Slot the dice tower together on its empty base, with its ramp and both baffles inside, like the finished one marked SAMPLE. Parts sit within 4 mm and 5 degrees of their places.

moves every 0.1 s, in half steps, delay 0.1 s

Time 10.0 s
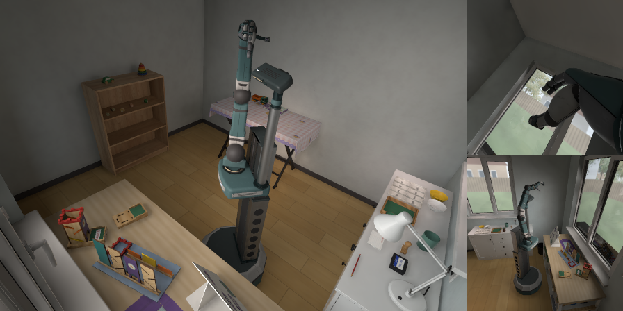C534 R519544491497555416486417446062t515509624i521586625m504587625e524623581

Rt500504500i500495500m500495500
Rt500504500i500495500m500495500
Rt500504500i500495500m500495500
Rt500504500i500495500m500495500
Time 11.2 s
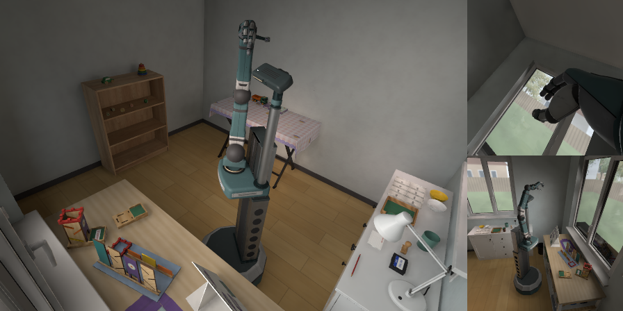C534 R519544491497555416486417446030t515523624i521567626m504568625e524623581

Rt500504500i500494500m500495500
Rt500504500i500494500m500495500
Rt500504500i500494500m500495500
Rt500504500i500494500m500495500
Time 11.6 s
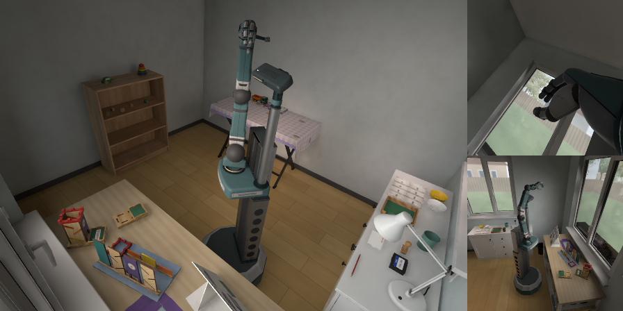C534 R519544491497555416486417446019t515527624i521560626m504562625e524623581

Rt500505500i500494500m500495500
Rt500505500i500494500m500495500
Rt500505500i500495500m500495500
Rt499505500m500495500
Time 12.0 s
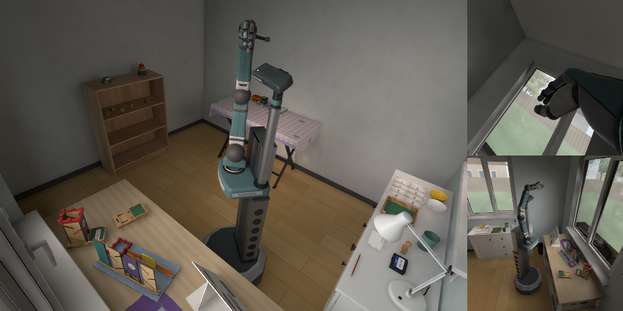C534 R519544491497555416486417446007t516533624i521553626m504556626e524623581

Rt499505500m500495500
R492506490502504499500t500505500
R475516476506508498500t500505500
R453532454510514498500t500505500
